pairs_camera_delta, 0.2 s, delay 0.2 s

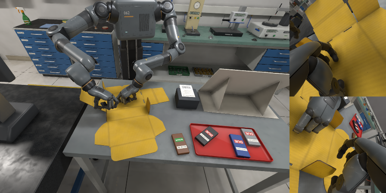R -194 66 681, -2 90 44, 100 2 1, 28, tips 18 16 107, 27 77 109, 6 44 75, -13 40 66. L -108 34 834, -4 75 66, 91 -25 33, 28, tips 18 -16 108, 27 -77 109, 6 -44 75, -13 -41 67. Base. Camera 584, 3 -75 -66

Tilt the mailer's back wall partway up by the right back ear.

R: position x=-1 y=+5 z=-1 rotation rx=+0.1 ry=+0.0 rz=+0.0 grip=-1 thumb thumb_x=+0 thumb_y=+0 thumb_z=+0 index index_x=+0 index_y=+0 index_z=+0 middle middle_x=+0 middle_y=+0 middle_z=+0 ring ring_x=+0 ring_y=+0 ring_z=+0 | L: position x=+1 y=+9 z=+9 rotation rx=+0.4 ry=+0.4 rz=-0.5 grip=+6 thumb thumb_x=-1 thumb_y=+2 thumb_z=+2 index index_x=+1 index_y=-6 index_z=+3 middle middle_x=+0 middle_y=+0 middle_z=-1 ring ring_x=+0 ring_y=+0 ring_z=+0 | base forward=+0 left=+0 turn_left=+0.0
